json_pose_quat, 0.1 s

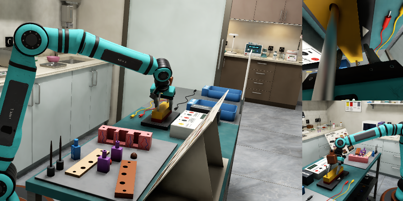R 499 601 74, -8 48 -87, -99 -17 0, 62. Camera 1084 -755 480, -42 87 -25, 88 46 10
{"arm": {"position": [0.499, 0.601, 0.074], "rotation": [0.164, -0.739, 0.625, 0.193], "gripper": 0.062}}

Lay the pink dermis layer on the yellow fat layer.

{"arm": {"position": [0.499, 0.601, 0.081]}}
